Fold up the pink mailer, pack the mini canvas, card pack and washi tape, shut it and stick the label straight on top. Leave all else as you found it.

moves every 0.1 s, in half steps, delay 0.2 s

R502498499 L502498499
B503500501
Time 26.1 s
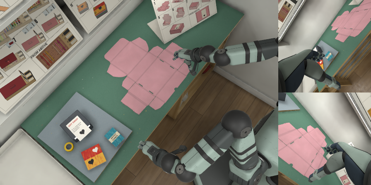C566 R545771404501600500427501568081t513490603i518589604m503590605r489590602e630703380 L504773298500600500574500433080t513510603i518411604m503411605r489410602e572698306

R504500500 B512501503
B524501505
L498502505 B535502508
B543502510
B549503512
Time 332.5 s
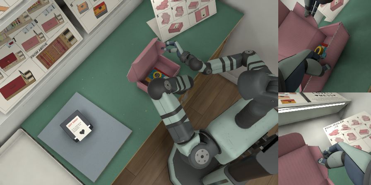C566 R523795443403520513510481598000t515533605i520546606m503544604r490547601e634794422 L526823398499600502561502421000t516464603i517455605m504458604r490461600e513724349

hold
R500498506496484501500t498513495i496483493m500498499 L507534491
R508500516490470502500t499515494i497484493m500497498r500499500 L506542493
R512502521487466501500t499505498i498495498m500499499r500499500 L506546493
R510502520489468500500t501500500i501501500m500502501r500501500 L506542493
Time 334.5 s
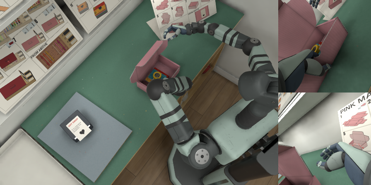C566 R527797461434521428426495567017t513525605i518554605m503554605r490555602e625775429 L526828399499600503561503420000t519464603i517456605m504459604r490462600e511729351

hold
hold
hold
hold
hold
R499502503
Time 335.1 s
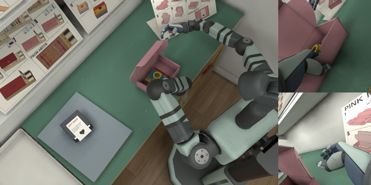C566 R526797462435521427424495565017t513525605i518554605m503554605r490554602e624775429 L526828399499600503561503420000t519464603i517456605m504459604r490462600e511729351

hold
hold
R493504488499500498500i500501500r500501500
R489504476497502497500t500496500i500504500m500504500r500504500
R487506471497502497500t500495500i500505500m500505500r500505500
R488506470497502497500t500499500i500501500m500501500r500501500
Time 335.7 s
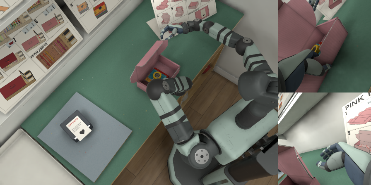C566 R525798460435521427425496566018t513524605i518555605m503555605r490555602e625775429 L526828399499600503561503420000t519464603i517456605m504459604r490462600e511729351

R493506477496500495500t500498500i500502500m500502500r500502500
R499504486495498491500t500495500i500505500m500505500r500505500
R501504491493498492500t500492500i500508500m500508500r500508500
R503506492493498492500t500499500i499500500m501500500r499500500
R503506490493496492500t500498500i500501500m500501500r500501500
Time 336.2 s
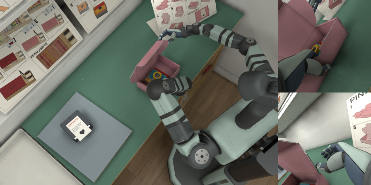C566 R524799454436521426425502566032t512518605i518562605m503562605r490562602e628775429 L526828399499600503561503420000t519464603i517456605m504459604r490462600e511729351

R500506489495496493500t500495500i500503500m500503500r500503500
R499506487495496493500t500489499i500508500m500508500r500508500
R499508487496498495500t501496500i500501500m500500499r501500500
R497504486497496497500t501495500i500501500m500501500r500501500
R494502485500496500500t501494500i500503500m500503500r500503500
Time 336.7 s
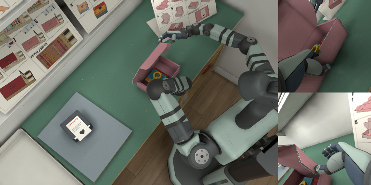C566 R525800451439521423423510563043t512511604i518567605m504567605r489567602e629774429 L526828399499600503561503420000t519464603i517456605m504459604r490462600e511729351

R489500483503496503500t501489499i500508500m500508500r500508500
R486498482505496507500t501495500i500502500m500502500r500502500
R482494481505494509500t501494500i500502500m500502500r500502500
R479492480505494509500t501494500i500502500m500502500r500502500
R478492481507496508500t502495500m500503500r500503500
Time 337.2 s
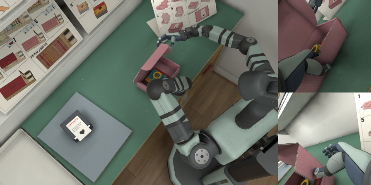C566 R523800447442521421420506560053t512505604i518570605m504570605r490571602e628775429 L526828399499600503561503420000t519464603i517456605m504459604r490462600e511729351

R479494480507498508500t502501500i500498500m500498500r500498500
R480496482505498507500t501506500i500495500m500495500r500495500
R483500485i500495500
R487500488501500502500t501507500i500496500m500496500r500496500
R487502488t500508501i500496500m500496500r500496500
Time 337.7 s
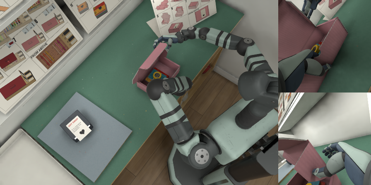C566 R518798442443521420418498558051t512505604i518568605m504568605r490569602e625776429 L526828399499600503561503420000t519464603i517456605m504459604r490462600e511729351

R487502488t500510501i500495500m500495500r500495500
R487502490t500512500i500495500m500495500r500495500
R488502492501500502500t500499500i500495500m500495500r500495500
R491502493i500495500m500495500r500495500
R492502495t500506499i500497499m500499499r500495500
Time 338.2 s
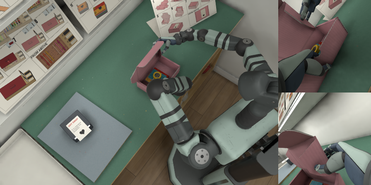C566 R516798440443521421418497558034t513515605i518561605m504561605r490562602e624777428 L526828399499600503561503420000t519464603i517456605m504459604r490462600e511729351

R492502495
R492502495t500511499i500499500m500500499r500497500
R492504497i500498500m500499500
R493502498i500496500r500498500
R495502498i500495499m500498500r500498500
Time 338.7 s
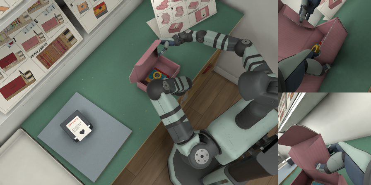C566 R514798438443521420418496558027t513520604i518559605m504559604r490556602e623777428 L526828399499600503561503420000t519464603i517456605m504459604r490462600e511729351

R495502498t500504499m500498500r500497500
R496502500t500505499i500496499m500497500
R494502500t500507499i500496499
R494502500t500508499i500495499m500498500
R494502500t500509498i500495499m500498500r500499500
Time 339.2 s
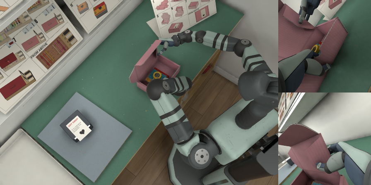C566 R513798438443521421418496558022t513521604i518555604m504556604r490553602e623777428 L526828399499600503561503420000t519464603i517456605m504459604r490462600e511729351

R496502500t501509498i500494499m500497500r500498500
R496502500t501509498i499493499m500497500
R496502500t501509498i499493499m500497500r500498500
Rt500510497i499492498m500497499r500497500
Rt500510497i500492498m500496499
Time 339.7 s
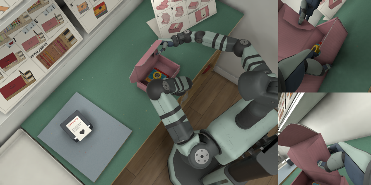C566 R512798438443521421418496558010t513529603i517550604m504552604r490551602e622777428 L526828399499600503561503420000t519464603i517456605m504459604r490462600e511729351

R498500501t501510497i500492498m500496499r500497500
Rt501510496i500492497
Rt501512496i500491497m500497500r500498500
Rt501514495i500489496m500497499r500498500
Rt501515495m500496499
Rt502517494i499487495m500495499r500498500
Rt502518492i499486494m500495498r500497499
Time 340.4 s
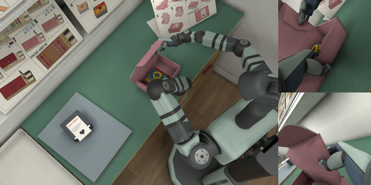C566 R512798438443521421418496558003t513532603i518547604m503547604r490546603e622777428 L526828399499600503561503420000t519464603i517456605m504459604r490462600e511729351

Rt502520491i498485493m500494497
Rt502522490i498484493m500493497r501495498
hold
Rt503524489i502483493m501493497
Rt502519492i501487494m501495497r500497499
R502502499499502498500t500507498i499496498m500499499r500499500
R504500500t499500500i498500500m499501500r500501500
